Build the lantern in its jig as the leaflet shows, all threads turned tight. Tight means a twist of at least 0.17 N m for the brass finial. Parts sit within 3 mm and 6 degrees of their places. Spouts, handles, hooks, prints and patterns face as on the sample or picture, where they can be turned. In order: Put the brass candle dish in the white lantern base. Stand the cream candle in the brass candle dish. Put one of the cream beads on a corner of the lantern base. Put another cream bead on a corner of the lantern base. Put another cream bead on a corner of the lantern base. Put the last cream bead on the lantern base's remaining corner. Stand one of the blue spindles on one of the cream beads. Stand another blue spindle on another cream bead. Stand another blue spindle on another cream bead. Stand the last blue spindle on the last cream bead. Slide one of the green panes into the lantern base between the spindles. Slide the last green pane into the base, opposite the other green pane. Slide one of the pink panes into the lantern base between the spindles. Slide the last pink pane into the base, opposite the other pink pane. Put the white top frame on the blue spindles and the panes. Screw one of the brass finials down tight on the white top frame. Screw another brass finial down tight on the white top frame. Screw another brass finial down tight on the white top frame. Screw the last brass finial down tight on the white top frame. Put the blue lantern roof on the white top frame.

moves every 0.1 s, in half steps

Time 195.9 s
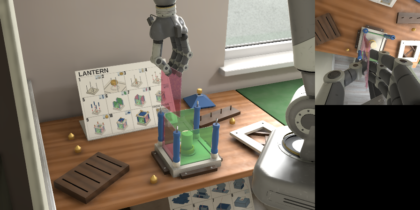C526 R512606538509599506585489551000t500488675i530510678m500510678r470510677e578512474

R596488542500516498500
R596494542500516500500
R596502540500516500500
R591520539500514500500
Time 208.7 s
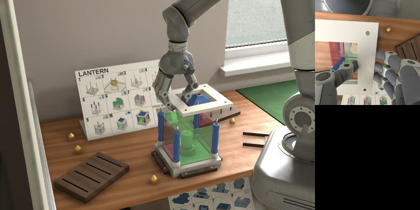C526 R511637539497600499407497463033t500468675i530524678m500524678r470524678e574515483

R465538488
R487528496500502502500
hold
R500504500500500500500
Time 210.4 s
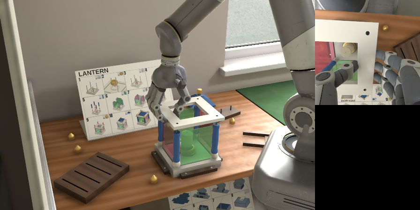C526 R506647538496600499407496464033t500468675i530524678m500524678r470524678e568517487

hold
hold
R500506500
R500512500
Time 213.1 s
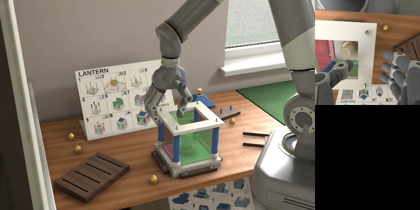C526 R507648538496600499407496464066t500455676i530543678m500543678r470543678e568517488

R500486500
hold
hold
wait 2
Rt500496502i500507501m500504501r500508501
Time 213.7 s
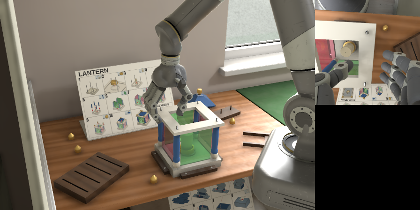C526 R507646538496600499407496464066t500455676i530543678m500543678r470543678e569517487

Rt500484504i500529502m500517503r500529502
Rt500470504i500555495m500532502r500555495
Rt500460500i500562486m500536500r500565483
Rt500466497i500553478m500532497r500547483
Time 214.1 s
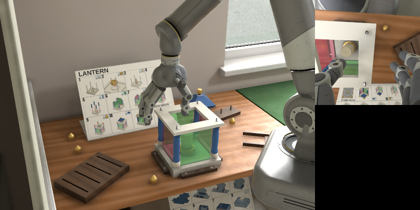C526 R507646538496600499407496464119t500429680i530592676m500572682r470593676e569517487

Rt500477495i500527485r500526486
Rt500490497i500514490r500511492
Ri500507494m500502499r500509492
Rt500500499m500499499r500507494
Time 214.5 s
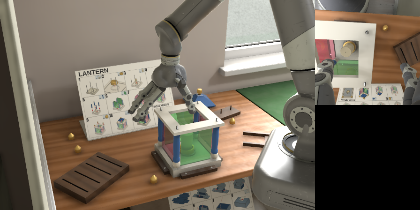C526 R507646538496600499407496464152t500408676i530622659m500590679r470620661e569517487

R500496498500498500500t500510500m500490500
R497488494500494500500t500511500m500489500
R497482493500492500500t500510499m500489499
R496480491500490500500t500508499m500490499
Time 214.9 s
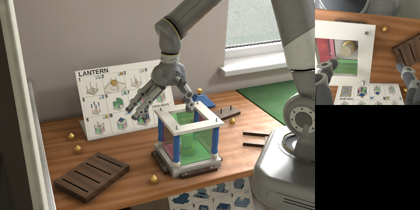C526 R506644537496600499408496460137t500418677i530624657m500579679r470625656e570516486

R495478487500488500500t500507499m500489499
R493474483500484498500t500507500m500488500
R492474481500480498500t500507500m500487500
R492478481500478500500t500507500m500487501
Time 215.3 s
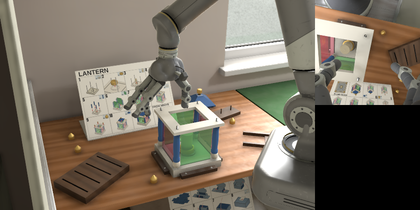C526 R505638534497600499414497449115t500426676i530624657m500565678r470625656e572515483

R492482479500478500500t500508499m500487500
R492484479500480498500t500508499m500488500
R490488480500480498500t500508500m500488500
R492494479500480500500t500509500m500488500
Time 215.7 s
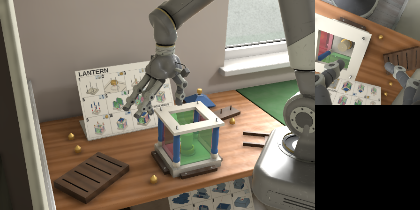C526 R503635530497600499422497438094t500434676i530624657m500552678r470625656e573514481

R492496479500478500500t500510500m500488500
R492498481500478498500t500510500m500490500
R492502481500480498500t500510500m500495500
R492506479500480500500t500510500m500496500
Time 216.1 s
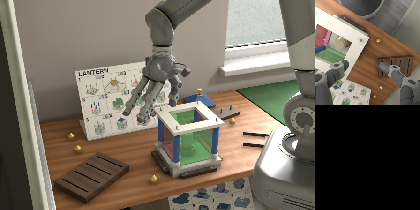C526 R501635525498600498435498424070t500445676i530624657m500538678r470625656e573514480

R492510479502480500500t500512500
R492512481502478500500t500512500
R492516479500478500500t500501500m500497500
R492518479500480500500t500508499i500497503m500486497r500497503
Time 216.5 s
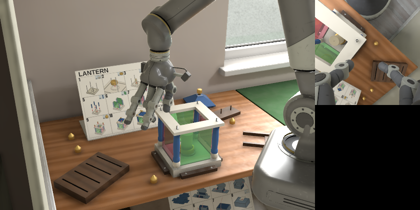C526 R500637521499600499446499416057t500456676i530624657m500536678r470625656e572514480

R492524481500480500500t500505500i500501500m500501500r500500501
R492530481500478500500t500505500m500503500
R492534479500478500500t500503500i500501499r500501499
R492536479500480500500
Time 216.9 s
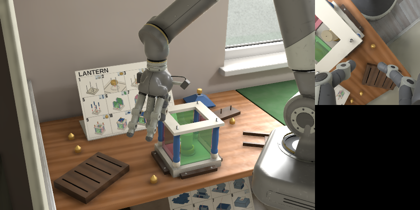C526 R498644516499600499463499407051t500461676i530624658m500535678r470624657e569516482

R492542481502482500500i500501499
R493550483502482500500
R493556483500482500500
R493558483500484500500
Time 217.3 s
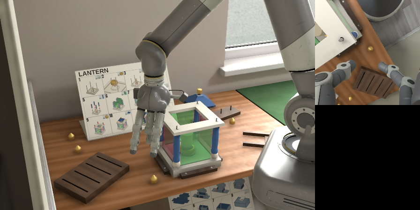C526 R496654512500600500476500403051t500461676i530623659m500536678r470624657e563518485

R495558487500486502500
R496560491500490502500
R498558492500492500500
R498556492500492500500
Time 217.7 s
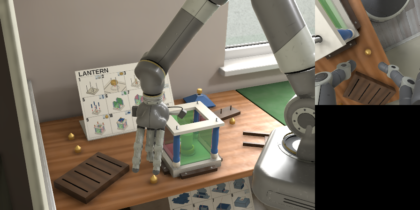C526 R495668510500600500485500401051t500461676i530623659m500536678r470624657e555523489

R499554494
R500550498500498502500
R498542498500498502500
R500532498500498500500
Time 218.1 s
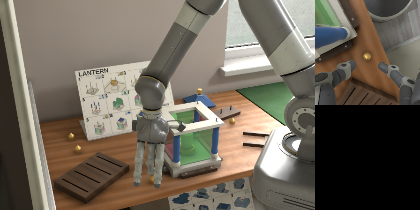C526 R494679509500600500487500401051t500461676i530623659m500536678r470624657e548528493

R500522498
R500518500
R500512500
hold
